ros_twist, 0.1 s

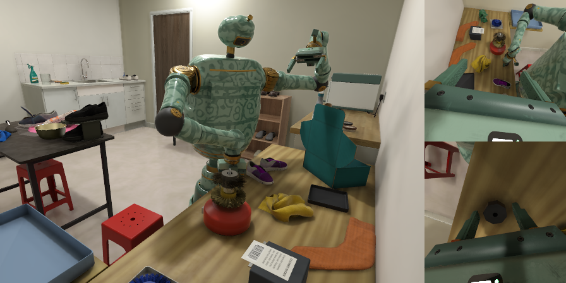R 298 -125 23, 0 0 -100, 40 92 0, 68. L 313 201 505, 30 -74 -60, -94 -32 -8, 110. Base. Camera 1029 -669 527, -81 49 -32, 51 86 3

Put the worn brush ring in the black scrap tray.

right_twist: {linear: {x: 0.006, y: -0.009, z: 0.104}, angular: {x: 0.00, y: 0.00, z: -0.08}}
right_gripper: {position: 0.068}
left_twist: {linear: {x: 0.000, y: 0.000, z: 0.000}, angular: {x: 0.00, y: 0.00, z: 0.00}}
left_gripper: {position: 0.110}
cmd_vel: {linear: {x: 0.000, y: 0.000}, angular: {z: 0.00}}
